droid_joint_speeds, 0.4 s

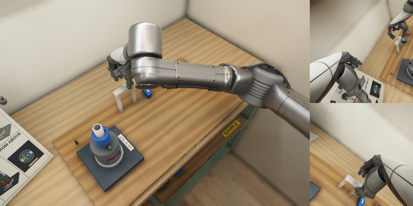R joints 65 28 -48 98 39 -91 56, 722 -24 971, 0 0 -100, 98 19 0, 38, tips 14 24 134, 25 78 136, 7 78 136, -11 43 71. L joints 60 71 -33 114 76 -81 33, 655 309 1092, 0 0 -100, -94 34 0, 104, tips 9 10 133, 25 -112 135, 6 -113 135, -11 -113 131. Torso joints 655. Base. Camera 257 125 1491, 52 -29 -80, -52 -86 -2

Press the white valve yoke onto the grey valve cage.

[-0.06, -0.01, -0.05, 0.00, -0.06, 0.06, 0.02, 0.69, 0.002, 0.013, 0.001, 0.000, -0.009, -0.001, 0.000, -0.011, 0.001, 0.000, 0.000, 0.000, 0.00, 0.00, 0.00, 0.00, 0.00, 0.00, 0.00, 0.00, 0.000, 0.000, 0.000, 0.000, 0.000, 0.000, 0.000, 0.000, 0.000, 0.000, 0.000, 0.000, 0.000, 0.000, 0.000, 0.000]
